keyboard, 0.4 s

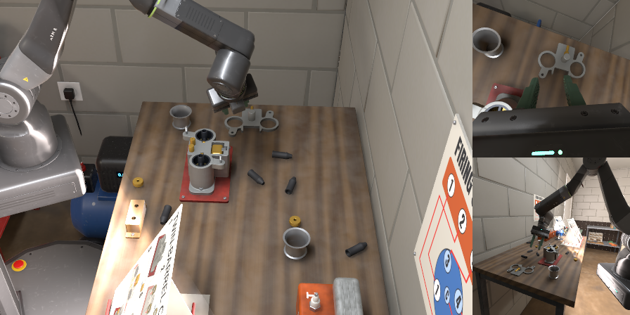R -3 907 1210, 6 82 57, 93 -25 26, 40. Base. Camera 1028, 0 67 75, 100 0 0

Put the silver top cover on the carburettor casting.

> d16 r3 w36 i11 e21 j6
